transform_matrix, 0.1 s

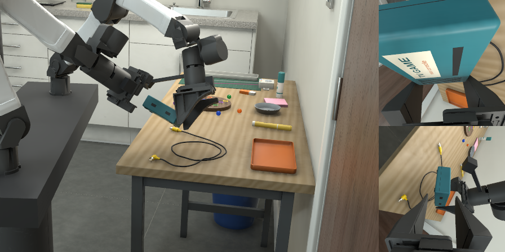R 331 -43 158, 66 47 -59, 49 33 81, 52. L 447 -41 88, 11 -52 -85, 25 84 -48, 73. Camera 405 -1341 531, 4 94 -33, 100 -3 5
right matrix: -0.569 0.487 0.662 0.331 0.822 0.325 0.467 -0.043 0.012 0.810 -0.586 0.158; gripper: 0.052
left matrix: -0.963 0.246 0.115 0.447 0.154 0.843 -0.515 -0.041 -0.223 -0.479 -0.849 0.088; gripper: 0.073

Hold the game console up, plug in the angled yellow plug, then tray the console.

right matrix: -0.568 0.481 0.667 0.348 0.823 0.316 0.473 -0.029 0.017 0.818 -0.575 0.154
left matrix: -0.962 0.246 0.115 0.447 0.154 0.843 -0.516 -0.041 -0.224 -0.479 -0.849 0.088; gripper: 0.068
